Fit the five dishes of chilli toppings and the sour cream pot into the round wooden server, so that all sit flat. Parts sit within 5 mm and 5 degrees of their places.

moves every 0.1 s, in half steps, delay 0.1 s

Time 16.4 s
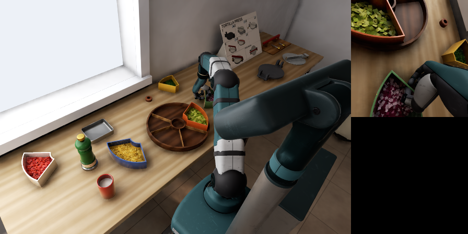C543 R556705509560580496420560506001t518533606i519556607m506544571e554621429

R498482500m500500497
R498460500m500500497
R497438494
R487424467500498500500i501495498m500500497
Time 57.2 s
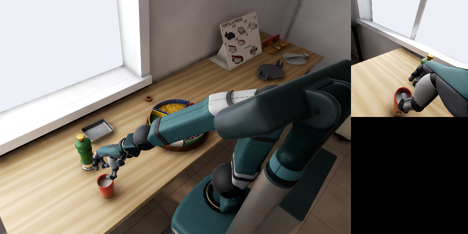C543 R451677365477591467418500557035t518515619i516584623m505546596e565586359

Rt498485499i505509498m500535511
Rt498493498m500521500
hold
hold
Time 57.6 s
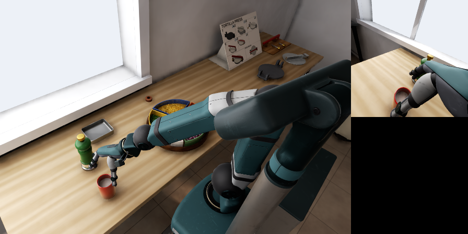C543 R451677365477591467418500557096t516490624i521602625m504600626e565586359

Rm500503500
hold
hold
R500518500t500506502i500499500m500496500
R500536500t500509502i500498500m500495500
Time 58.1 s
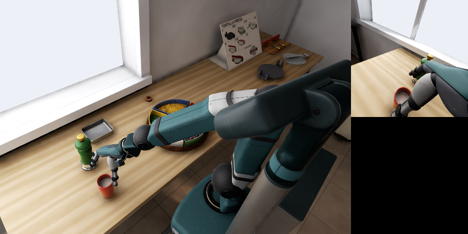C543 R451677365477591467418500558096t516488623i521601626m504607625e565586359

R500550500m500495500
R500552500i500502499m500495500
R502548500m500495500
R500540500i500504498m500495500
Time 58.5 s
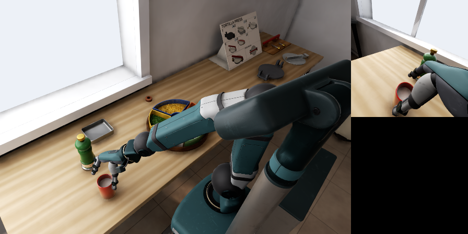C543 R451686364477591467418500557087t516496625i521595627m504601625e559586360

R500528500i500507498m500499500
R500516500t500506501i500504499m500499500
R500506500t499501499i500503498
Ri500502499
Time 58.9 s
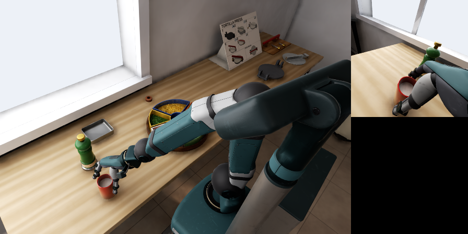C543 R451692364477591467418500557085t516497625i521597627m504597625e554586361

Rt500497499
Rt500498500
hold
R502500502i501506498
Rt500507501m500498500
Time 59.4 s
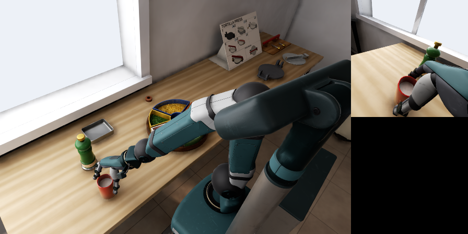C543 R451693364477591466418500557084t515497624i521595627m504597625e553586361

R502500502t500505500i500505498m500495500
Ri500503498m500495500
Rt500502499m500495500
Rt500503499m500495500
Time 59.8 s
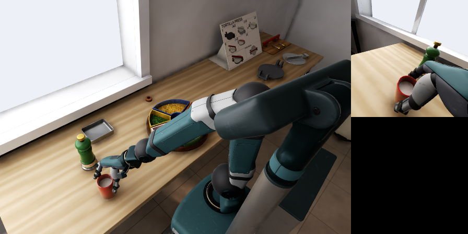C543 R452693365477591467418500558077t515502625i521596627m504592625e554586361

Rt500505500i500504498m500495500
Rt500506500m500495500
Rt500506500i500509497m500495500
Rt500505500m500495500
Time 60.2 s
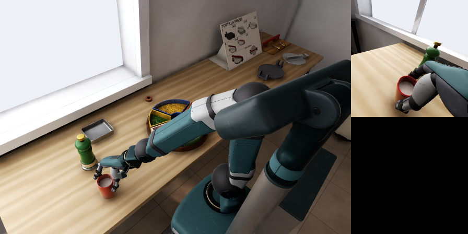C543 R452693365477591467418500558068t515507624i521595627m504587625e554586361

Rt500505500m500495500
Rt500504500m500495500
Rt500504500m500495500
Rt500501500i501503499m500499500
Rt500506500i500499501m500498500
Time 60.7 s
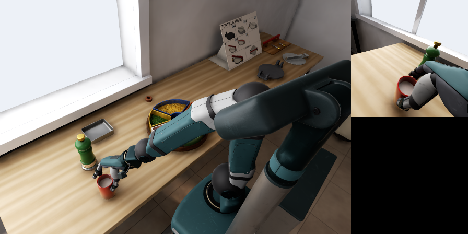C543 R452693365477591467418500558063t515512624i521600626m504581625e554586361

Rt501513499i500495501m500496499
Rt501516499i500493502m500495499
Rt501514498
R500494500t500513498i500495501m500491498
R500484500t499511498m500489498
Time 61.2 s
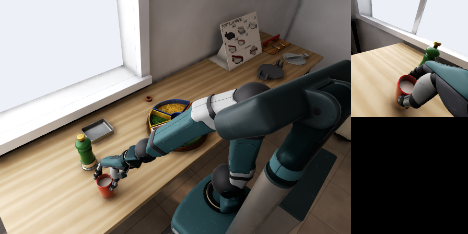C543 R452693365477591467418500558056t516517624i521593628m504583625e554586361

R498462500
R500440504i500499500m501488498
R505422515500504500500
R511418533500510500500
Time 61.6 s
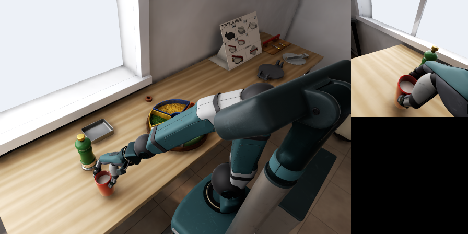C543 R452686365477591467418500558054t516518624i521590628m503583626e559586360

R519438570500520500500
R528466605500530500500
R536486624500534500500
R546494629502536500500
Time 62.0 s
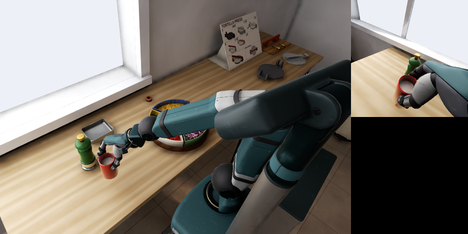C543 R455673377472591470426500568054t516517624i521590628m504583626e569587357

R556496628502538500500
R566496627502538500500t498511498
R575494622502538498500
R583494619500538498500
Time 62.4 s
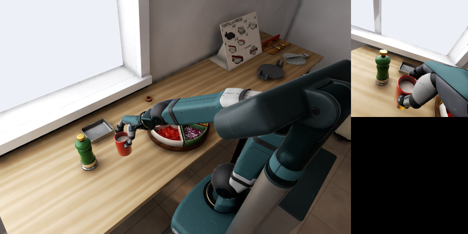C543 R465672402465591478446500584054t516517624i521590628m504583626e571587353

R587496615500540498500
R589496613502540500500
R594496610502538500500
R603496602502538498500
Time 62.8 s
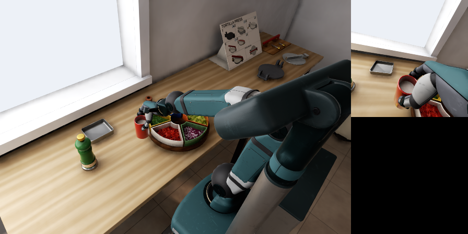C543 R480671425461591488471501596054t515517624i521590628m504583626e570588349

R609496595500538498500
R614494588500538498500
R613496577502536498500
R606498565502534498500
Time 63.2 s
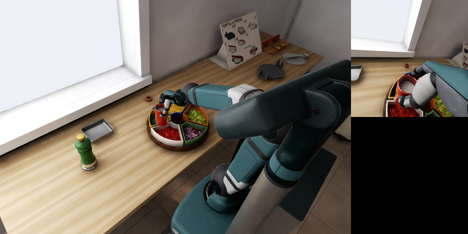C543 R500670444459591498497501600054t514517624i521590628m504583626e566588346

R584506548502526498500
R559514534502516498500
R532520519500508498500
R515518508
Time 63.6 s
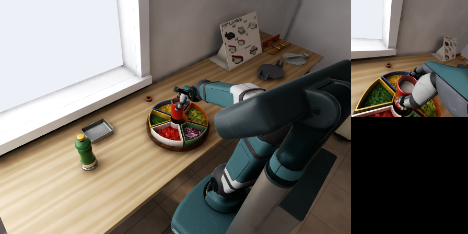C543 R516671454460591506515500599054t514517624i521590628m504583626e563587346

hold
hold
hold
R502500500
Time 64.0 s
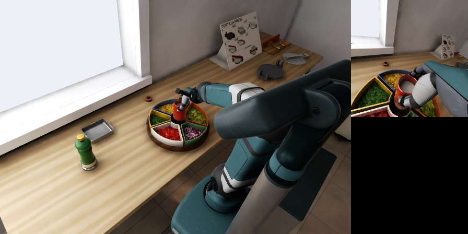C543 R518674455460591506517500599054t514517624i521590628m504583626e562587348

R502502500
R500516498
R498532498
R498536498
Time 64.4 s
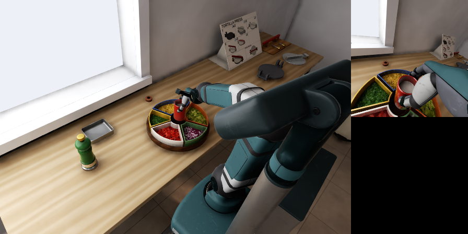C543 R518675455460592507517500599054t514517624i521590628m504583626e562587348

R498532500
R500524498
R500520498t501511499
R502516500
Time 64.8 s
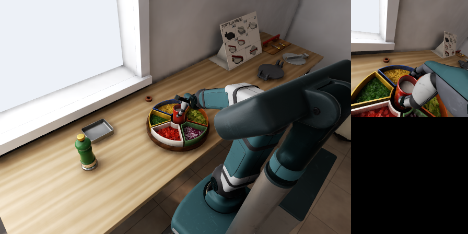C543 R517682454460591506516500599054t514517624i521590628m504583626e561586353

R500514500
R500512500
R500514500
R502514500
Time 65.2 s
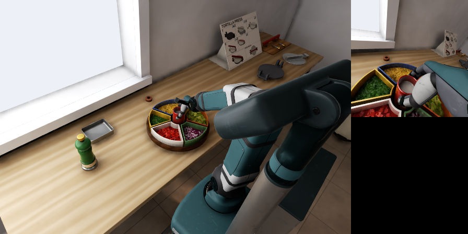C543 R517685454460591506516500599054t515517624i521590628m504583626e560586355

R500512500
R500510500
R500510500
hold
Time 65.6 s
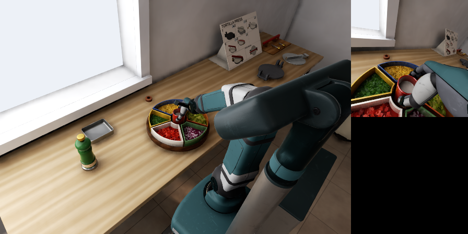C543 R517688454460591506516500599054t515517624i521590628m504583626e559586357

R500504500500500500500t499512498
hold
hold
R500498500
hold
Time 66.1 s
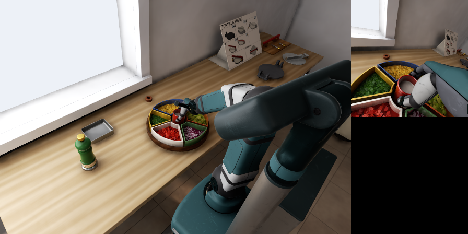C543 R518689454460591507516500599054t516517624i521590628m504582625e559586358

hold
hold
R500498500
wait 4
R500500500t500505499m500495499
Rt500499500m500501500
Rt500498500i500502500m500502500
Rt500497500i500503500m500504500
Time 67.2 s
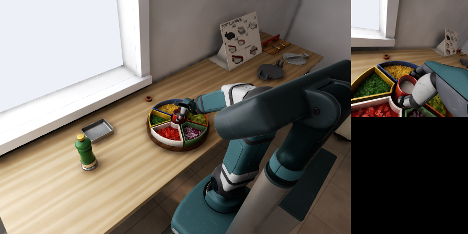C543 R518688454460591507516500599056t515516624i521590628m504583626e559586357

Ri500499500
Ri500495500
Rt500499500i500496499
Ri500496498
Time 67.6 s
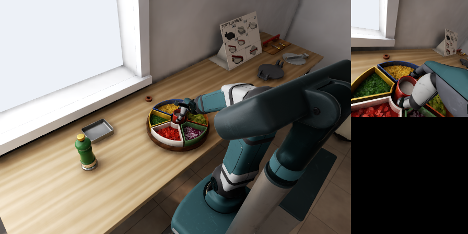C543 R518688454460591507516500599059t515513624i521588629m504587626e559586357

Ri500497497
Rt500493500i500500498m500502500
Ri500502499
hold
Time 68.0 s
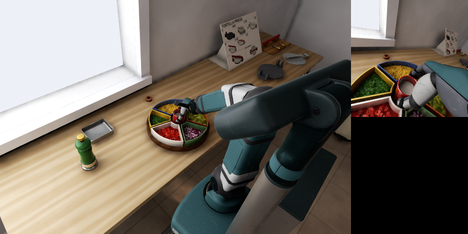C543 R518688454460591507516500599059t515511624i521584626m504587626e559586357

Rt500497500
R500490500i500502500
R500472500i500502500
R496448498t501499500i500503500
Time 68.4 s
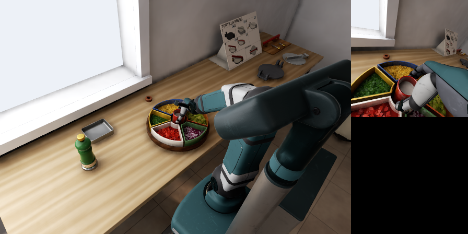C543 R518688454460591507516500599067t515505624i521586626m504589625e559586357

R492428495500500502500m500501500
R469424487497498506500t500497500i500504500m500503500
R436432474495494512500t500498500i500502500m500502500
R411444465492492515500t500496500i500504500m500504500
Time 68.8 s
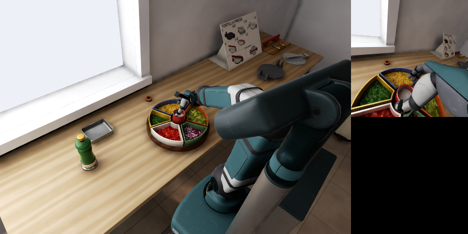C543 R515675453458591506516501599070t515504624i521589626m504590625e563587348

R402452458492492517500t500498500i500502500m500502500
R402456458490492517500t500496500i500504500m500504500
R409460461490494515500t500498500m500502500
R425470469491494513500t500497500i500503499m500503500
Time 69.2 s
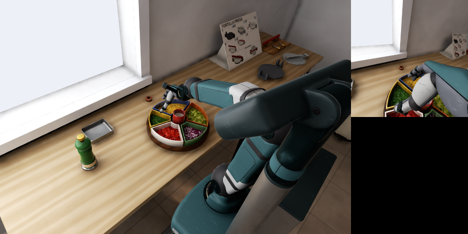C543 R497664446449586499510508599077t515501624i521593626m504593626e567588346

R442478474493496509500t500498500
R460486482495496508500t500498500
R473490487i500501500
R485494492
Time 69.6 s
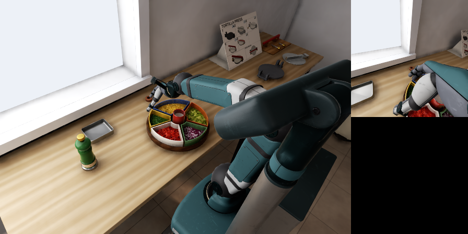C543 R485659441443582493507513599083t515498624i521595625m504596626e567587348

hold
hold
hold
hold
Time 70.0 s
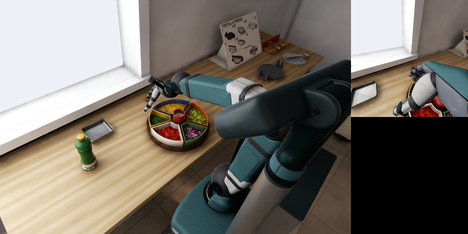C543 R483658440442581492506513599084t515497624i521596625m504596626e567587349

hold
hold
hold
hold
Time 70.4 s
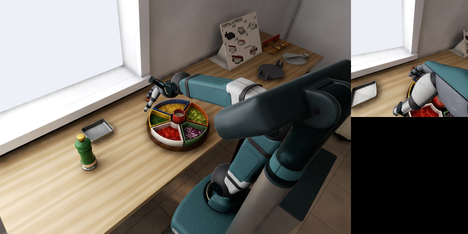C543 R483658440442581492506513599084t515497624i521596625m504596626e567587349

hold
hold
hold
hold
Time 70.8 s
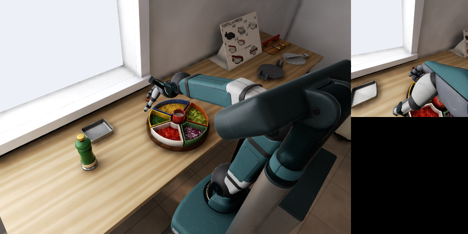C543 R483658440442581492506513599084t515497624i521596625m504596626e567587349

done
